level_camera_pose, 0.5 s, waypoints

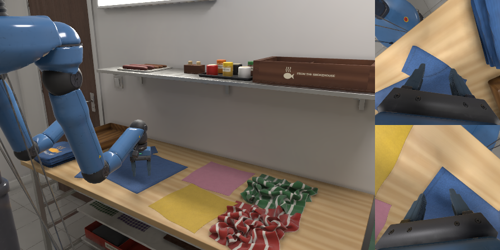R -228 645 1303, 0 100 0, -99 0 -11, 59. L -583 622 1509, 0 100 0, -20 0 98, 60. Base. Camera 724, -1 30 95, 100 2 0
R443661576500600500401500489059 L354655627500600500480500598060 B500500500

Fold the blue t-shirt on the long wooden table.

R441665572500600500408500460049 L356661619500600501518499598050
